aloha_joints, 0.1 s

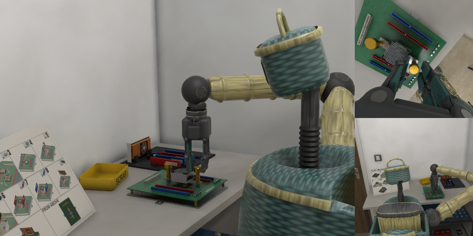R joints 144 65 58 127 -63 -93 -54, 524 -303 100, 0 0 -100, -94 -34 0, 31. Torso joints 406. Base. Camera -400 1155 642, 55 -81 -22, -83 -56 -3
[2.520, 1.141, 1.009, 2.213, -1.091, -1.616, -0.941, 0.28, 0.406, 0.000, 0.000, 0.000]

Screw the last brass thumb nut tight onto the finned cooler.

[2.493, 1.145, 1.040, 2.213, -1.100, -1.629, -1.375, 0.28, 0.406, 0.000, 0.000, 0.000]
